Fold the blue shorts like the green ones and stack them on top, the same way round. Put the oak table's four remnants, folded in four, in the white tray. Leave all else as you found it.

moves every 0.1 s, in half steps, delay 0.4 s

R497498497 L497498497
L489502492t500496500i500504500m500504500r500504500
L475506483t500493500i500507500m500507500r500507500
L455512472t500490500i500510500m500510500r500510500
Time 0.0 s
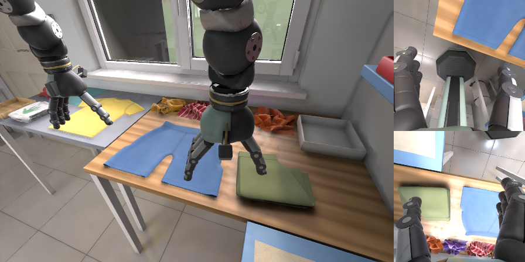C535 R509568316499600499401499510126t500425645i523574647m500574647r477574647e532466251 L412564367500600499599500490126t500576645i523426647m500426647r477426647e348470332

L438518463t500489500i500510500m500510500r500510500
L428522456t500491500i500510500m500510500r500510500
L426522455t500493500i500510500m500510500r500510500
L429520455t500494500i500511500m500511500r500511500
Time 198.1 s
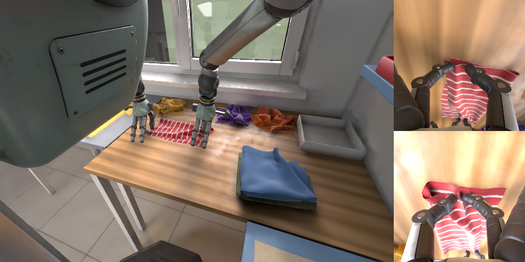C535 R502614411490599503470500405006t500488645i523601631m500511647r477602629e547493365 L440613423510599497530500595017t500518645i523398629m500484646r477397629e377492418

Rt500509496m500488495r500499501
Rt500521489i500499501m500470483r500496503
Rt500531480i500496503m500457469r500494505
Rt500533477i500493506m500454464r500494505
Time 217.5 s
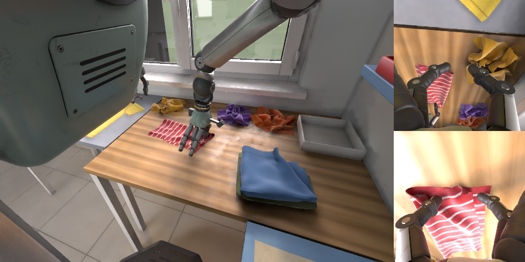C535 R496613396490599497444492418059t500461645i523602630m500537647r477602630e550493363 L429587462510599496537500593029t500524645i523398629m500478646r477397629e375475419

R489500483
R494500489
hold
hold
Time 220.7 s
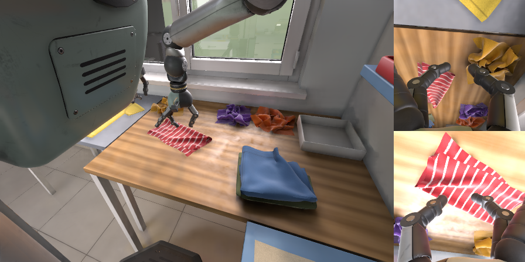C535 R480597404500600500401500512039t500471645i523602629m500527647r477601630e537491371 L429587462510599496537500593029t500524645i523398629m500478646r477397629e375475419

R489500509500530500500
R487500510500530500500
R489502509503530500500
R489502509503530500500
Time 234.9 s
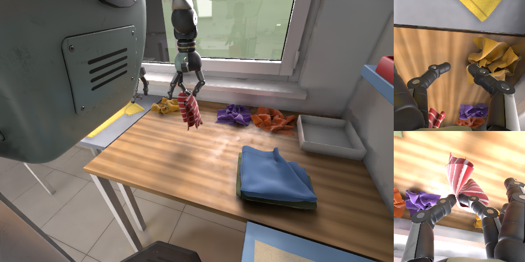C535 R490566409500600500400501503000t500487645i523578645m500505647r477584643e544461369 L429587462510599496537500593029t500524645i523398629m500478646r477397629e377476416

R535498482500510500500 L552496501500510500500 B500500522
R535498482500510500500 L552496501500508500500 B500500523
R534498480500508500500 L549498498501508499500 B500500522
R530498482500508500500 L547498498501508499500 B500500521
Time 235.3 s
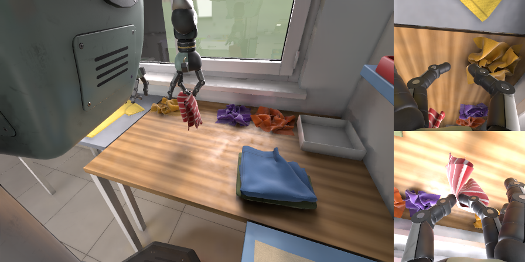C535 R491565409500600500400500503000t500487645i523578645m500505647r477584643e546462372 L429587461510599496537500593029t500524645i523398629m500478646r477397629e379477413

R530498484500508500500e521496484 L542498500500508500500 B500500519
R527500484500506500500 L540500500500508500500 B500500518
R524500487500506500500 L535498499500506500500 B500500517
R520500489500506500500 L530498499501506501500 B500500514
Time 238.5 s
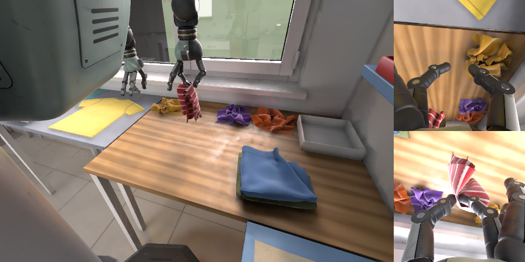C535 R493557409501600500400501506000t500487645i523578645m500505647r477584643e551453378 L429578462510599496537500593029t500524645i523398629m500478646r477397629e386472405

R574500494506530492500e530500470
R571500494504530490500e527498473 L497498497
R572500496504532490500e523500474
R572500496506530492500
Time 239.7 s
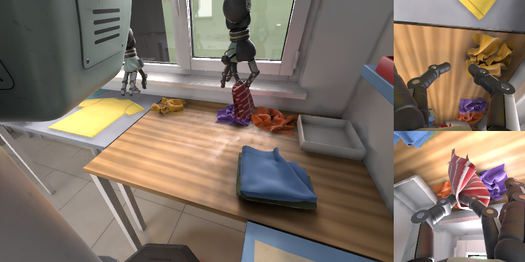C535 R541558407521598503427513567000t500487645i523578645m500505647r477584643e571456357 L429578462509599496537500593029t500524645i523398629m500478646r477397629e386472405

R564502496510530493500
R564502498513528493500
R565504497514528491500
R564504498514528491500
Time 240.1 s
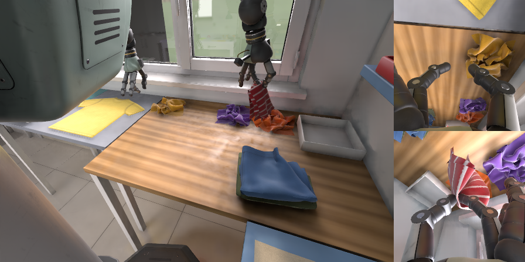C535 R557559407528596502445514582000t500487645i523578645m500505647r477584643e575458352 L429578462510599496537500593029t500524645i523398629m500478646r477397629e386472405

R564506498514528491500e508504483
R562506497514528491500
R562506497514528491500
R561508498513528493500
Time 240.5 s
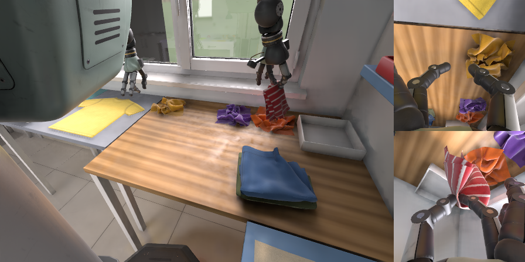C535 R572561406533594504465508593000t500487645i523578645m500505647r477584643e578460346 L429578462509599496537500593029t500524645i523398629m500478646r477397629e386472405

R559508500514526494500
R559508497516526493500
R559508497514528491500
R559508500514530491500
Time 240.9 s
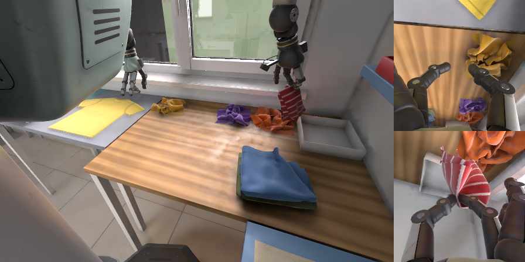C535 R586563407540592506486500599000t500487645i523578645m500505647r477584643e580462342 L429578462510599496536500593029t500524645i523398629m500478646r477397629e386472405

R559510500514528491500
R559510500514528491500
R558510498513528493500
R554510500513526493500e499526510
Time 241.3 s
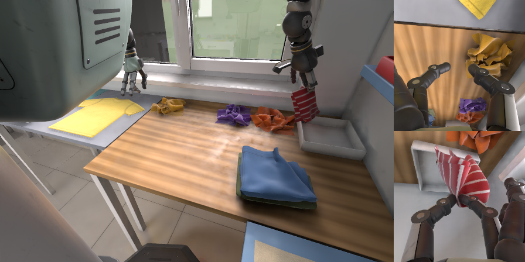C535 R600565407546589506507490599000t500487645i523578645m500505647r477584643e582465339 L429578461509599496537500593029t500524645i523398629m500478646r477397629e386472405

R542508500511522494500
R528506497508516494500
R514500500
R503498497501502499500
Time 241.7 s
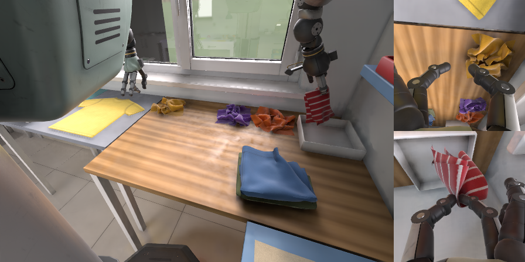C535 R614568407552585504527479594000t500487645i523578645m500504647r477584643e582468340 L429578462509599496537500593029t500524645i523398629m500478646r477397629e386472405

hold
hold
hold
hold
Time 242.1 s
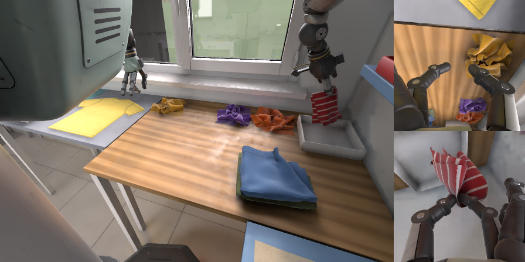C535 R620570407555584503535474590000t500487645i523578645m500504647r477584643e581471341 L429578462509599496537500593029t500524645i523398629m500478646r477397629e386472405

R496496499
R493494499
hold
hold
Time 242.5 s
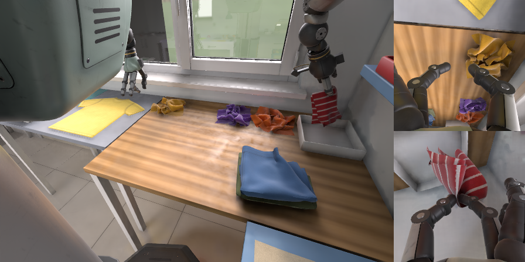C535 R620570407555584503535474590000t500487645i523578645m500504647r477584643e581471341 L429578462509599496536500593029t500524645i523398629m500478646r477397629e386472405

hold
hold
hold
hold
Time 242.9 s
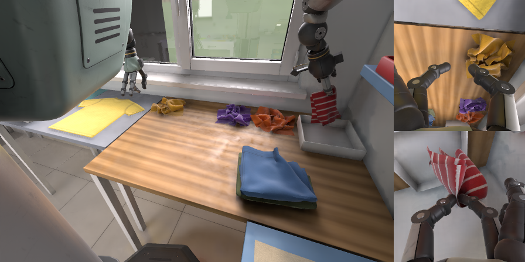C535 R619569407555584503535474590000t500487645i523578645m500504647r477584643e581471341 L429578462509599496537500593029t500524645i523398629m500478646r477397629e386472405

hold
hold
hold
hold
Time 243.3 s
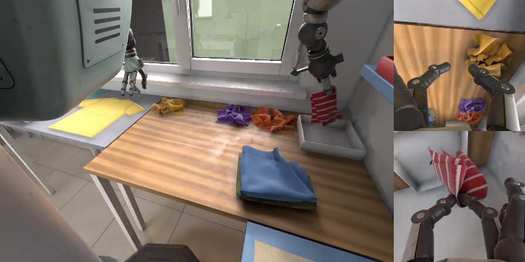C535 R619569407555584503535474590000t500487645i523578645m500504647r477584643e581471341 L429578462509599496536500593029t500524645i523398629m500478646r477397629e386472405

hold
hold
hold
R506500503503498506500
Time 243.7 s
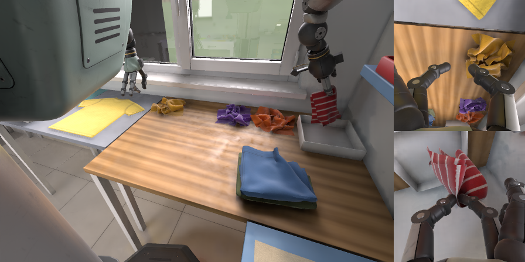C535 R619569407555584503535474590000t500487645i523578645m500504647r477584643e581471341 L429578462509599496537500593029t500524645i523398629m500478646r477397629e386472405

R516504510506496514500
R525508514510496521500
R530510518511494525500
R528514517513492527500
R523516514513490527500
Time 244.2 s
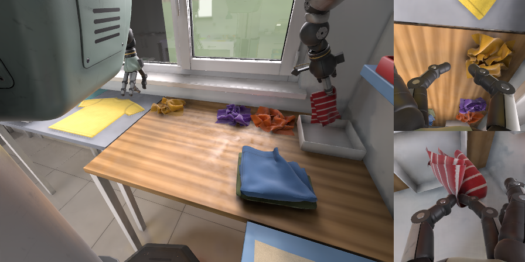C535 R620570408552585504535474590000t500487645i523578645m500504647r477584643e582471340 L429578462510599496536500593029t500524645i523398629m500478646r477397629e386472405

R514518506511492523500
R506520500509494517500
R501524499
R497528500
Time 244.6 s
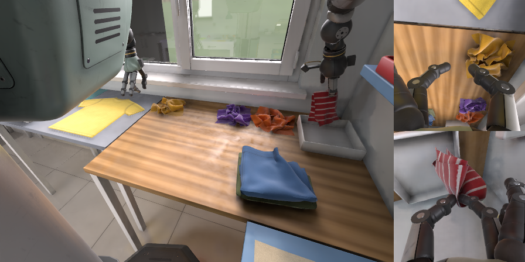C535 R626573412535593513536474590000t500487645i523578645m500505647r477584643e582472338 L429578462509599496537500593029t500524645i523398629m500478646r477397629e386472405

R496530499
R496530499
R497524494
R496518490
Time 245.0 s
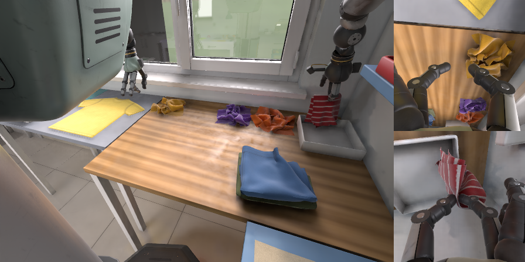C535 R628579413524595519535473590000t500487645i523578645m500505647r477584643e582475338 L429578462509599496536500593029t500524645i523398629m500478646r477397629e386472405

R491512480
R486512472
R484510465
R484510462501500501500
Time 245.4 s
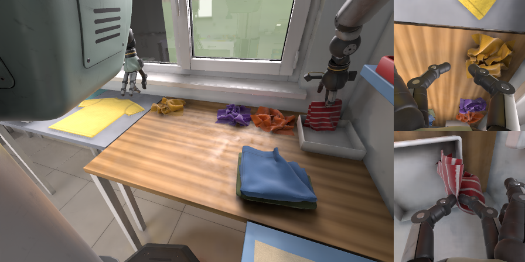C535 R628585413525595519535473590000t500487645i523578645m500505647r477584643e581478340 L429578462509599496537500593029t500524645i523398629m500478646r477397629e386472405

R484512465
R486514469499500501500e503496494
R489516472496500501500e499496501
R487516476e500502500
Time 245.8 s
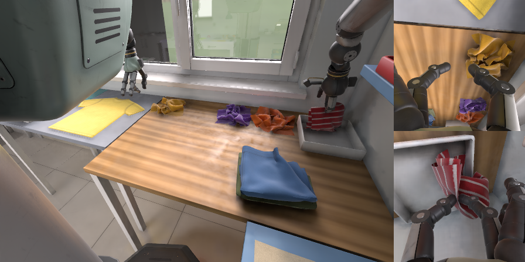C535 R625589407525595519535473590000t500487645i523578645m500505647r477584643e583478335 L429578462510599496537500593029t500524645i523398629m500478646r477397629e386472405

R487520473496500501500e499508499
R490518476
R493516479497500500500
R494510486
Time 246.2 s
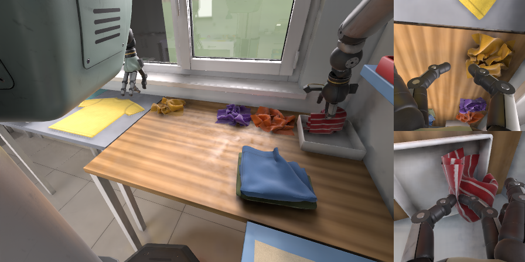C535 R623592401524596518535474590000t500487645i523578645m500505647r477584643e584477331 L429578462510599496536500593029t500524645i523398629m500478646r477397629e386472405

R494504492
hold
hold
hold
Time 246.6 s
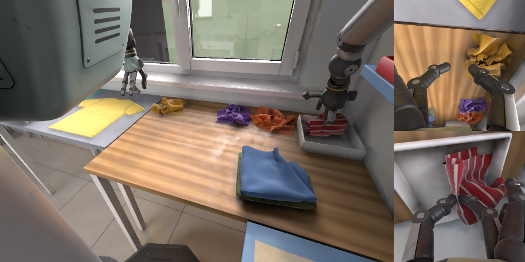C535 R621597396523596516536477591000t500487645i523578645m500505647r477584643e584479330 L429578462509599496537500593029t500524645i523398629m500478646r477397629e386472405

hold
hold
hold
hold
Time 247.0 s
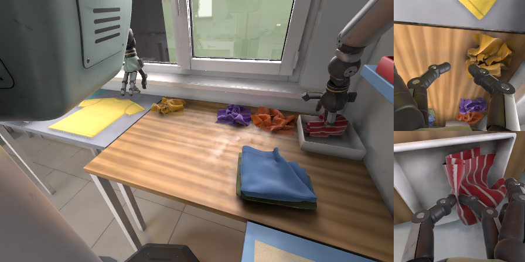C535 R621597396523596516535477591000t500487645i523578645m500505647r477584643e585479329 L429578462509599496537500593029t500524645i523398629m500478646r477397629e386472405

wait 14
R496498493499500501500
R493500487
R491502480497502500500
R490504476496502501500
R490506476496500501500
R489506477496500501500
R489508477
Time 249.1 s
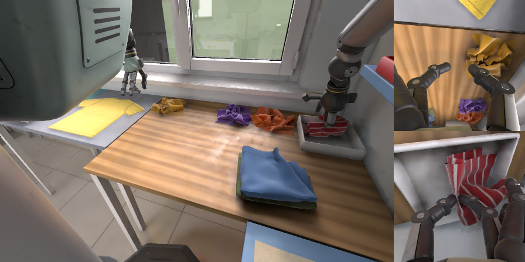C535 R620598394522596515536478591000t500487645i523578645m500505647r477584643e585479329 L429578462509599496536500593029t500524645i523398629m500478646r477397629e386472405

R490508476497500500500
R491510475496500501500
R489510477
R491508483499500501500
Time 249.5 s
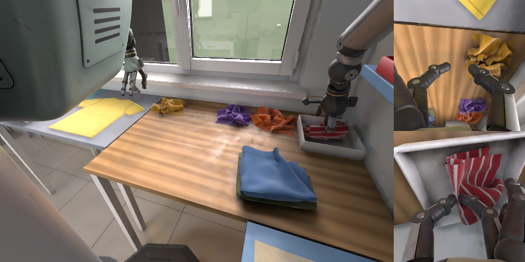C535 R618599389522597511536481591000t500487645i523578645m500505647r477584643e585479327 L429578462509599496536500593029t500524645i523398629m500478646r477397629e386472405

R493504487
R496502493
hold
hold
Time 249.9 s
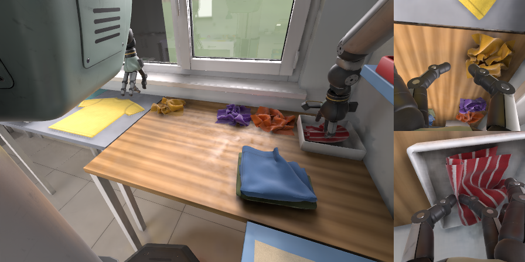C535 R616602385521597509536483592000t500487645i523578645m500505647r477584643e585479325 L429578462509599496536500593029t500524645i523398629m500478646r477397629e386472405

R499496499499500499500
hold
R499496499500500500500
hold
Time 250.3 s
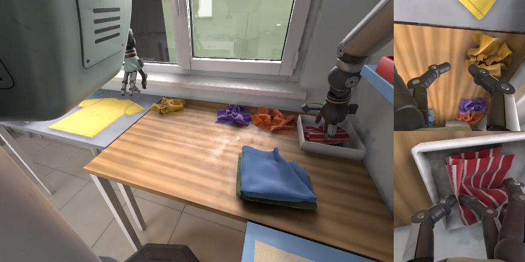C535 R616603384520597509536484592000t500487645i523578645m500505647r477584643e585480325 L429578462509599496536500593029t500524645i523398629m500478646r477397629e386472405

R497498497
R499502499
R499506501499500501500
R500512506496500501500
